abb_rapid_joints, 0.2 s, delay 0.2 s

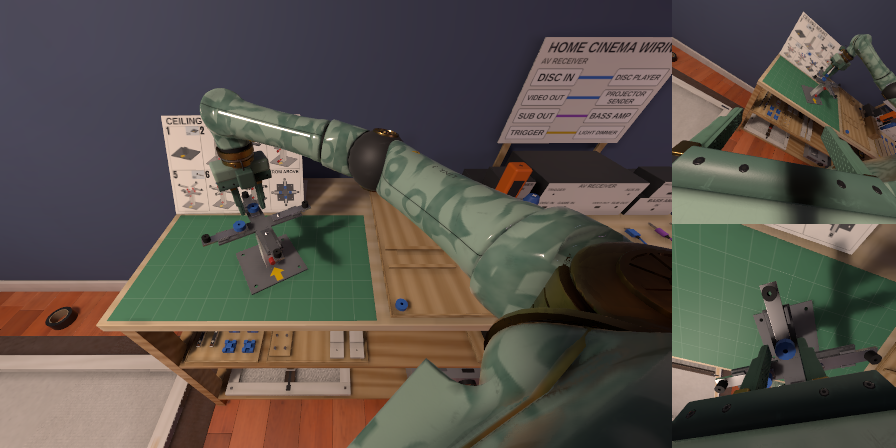R joints 91 21 -74 56 118 -120 -96, 626 -195 163, 0 0 -100, -17 -99 0, 37. L joints -31 45 82 140 -91 96 -30, 292 367 317, 67 -56 -49, -47 -83 32, 110. Torso joints 312. Base. Head -40 43. Camera 140 -53 532, 57 -47 -68, -64 -77 0
T_ROB_R: MoveAbsJ [91.3,21.2,-74.5,56.1,118.1,-119.8,-96.2], vmax, fine, tool0;
T_ROB_R: g_MoveTo 37.1;
T_ROB_L: MoveAbsJ [-31.0,45.4,82.1,140.1,-90.7,95.7,-29.7], vmax, fine, tool0;
T_ROB_L: g_MoveTo 110.0;
Set_torso [312.3];
Set_base [0.0,0.0,0.0];
Set_head [-39.5,42.5];

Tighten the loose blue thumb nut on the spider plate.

T_ROB_R: MoveAbsJ [89.3,20.6,-70.0,56.2,115.9,-122.8,-121.9], vmax, fine, tool0;
T_ROB_R: g_MoveTo 5.6;
